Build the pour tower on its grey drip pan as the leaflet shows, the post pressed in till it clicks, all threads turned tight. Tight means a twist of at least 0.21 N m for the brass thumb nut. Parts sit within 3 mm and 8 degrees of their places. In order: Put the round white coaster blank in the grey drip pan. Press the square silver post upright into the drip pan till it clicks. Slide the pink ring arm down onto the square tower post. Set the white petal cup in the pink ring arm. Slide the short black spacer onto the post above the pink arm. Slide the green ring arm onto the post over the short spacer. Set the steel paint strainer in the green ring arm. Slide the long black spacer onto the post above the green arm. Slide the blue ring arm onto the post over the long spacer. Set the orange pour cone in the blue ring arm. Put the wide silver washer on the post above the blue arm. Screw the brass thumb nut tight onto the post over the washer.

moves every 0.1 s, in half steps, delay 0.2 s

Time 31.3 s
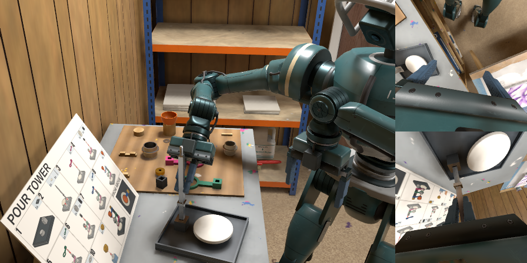C529 R490655455477567430595501469011e509633567 L565642437500600499573500432110e620597387

R501510501500498500500
R500510500
R501510499500498500500
R501508499500498500500
R501508501
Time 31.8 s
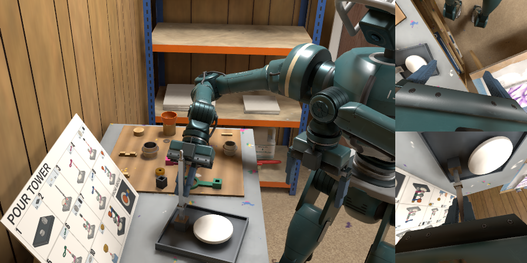C529 R490658455477567430595501470011e509633568 L565642437500600499573500432110e620597387

R501510501499498499500
R501510499
R501508499
R503510500
R503510500
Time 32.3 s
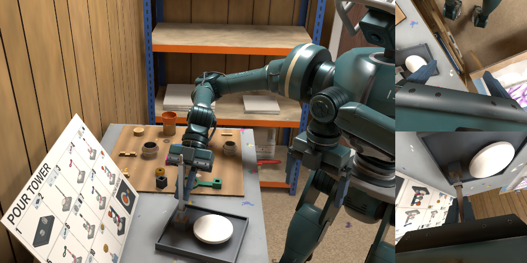C529 R490661455478567429596501471011e510634568 L565642437500600499573500432110e620597387

R500510500
R501512499
R501516499
R501522499
R501526499
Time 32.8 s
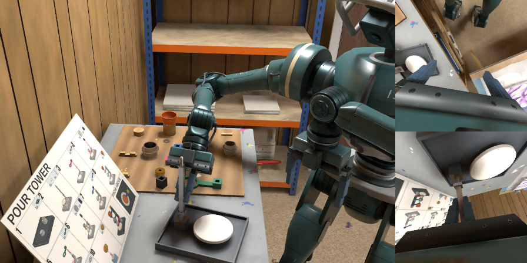C529 R490663455478567429596501471011e510634569 L566642437500600499573500432110e620597387

R501528499
hold
R499500499501500499500
R501502499
hold
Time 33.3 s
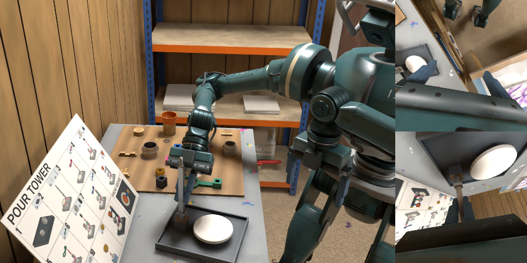C529 R490663455478566428596501471011e510634569 L566642437500600499573500432110e620597387

hold
hold
hold
R501500499504500498500
R501498499
hold
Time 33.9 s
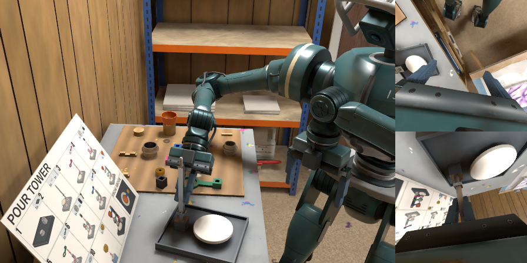C529 R490663455478566428596501471011e510634569 L565642437500600499573500432110e620597387

R501496499
hold
hold
R501498499501500499513
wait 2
R500500500
